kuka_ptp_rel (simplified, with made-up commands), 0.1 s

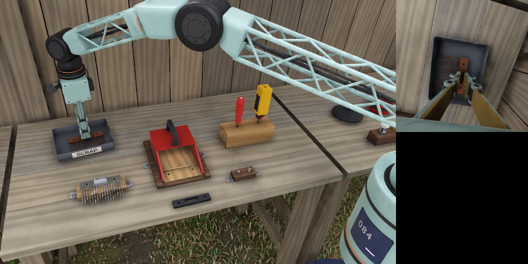R joints 39 71 42 0 66 -46, 873 -673 38, 0 0 -100, 12 -99 0, 11. Torso joints 149. Base. Camera 807 396 825, -26 -74 -61, -95 31 3

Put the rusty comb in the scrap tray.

PTP_REL {A1 0.01, A2 -0.05, A3 0.12, A4 0.04, A5 -0.12, A6 -0.05}
GRIP(24.4)
